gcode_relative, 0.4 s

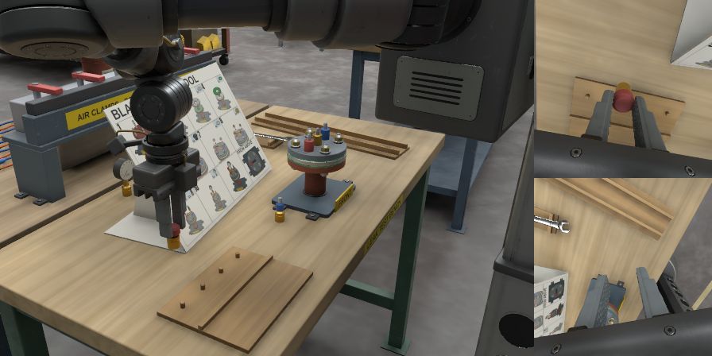R 427 -329 318, 0 0 -100, -75 -66 0, 32. L 381 368 114, 0 0 -100, 15 -99 0, 23. Base. Camera -185 849 541, 55 -72 -42, -79 -61 0

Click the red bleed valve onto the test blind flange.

T2 G91 G1 X-4.1 Y-93.6 Z28.8 A0.0 B0.0 C0.0 S0.3
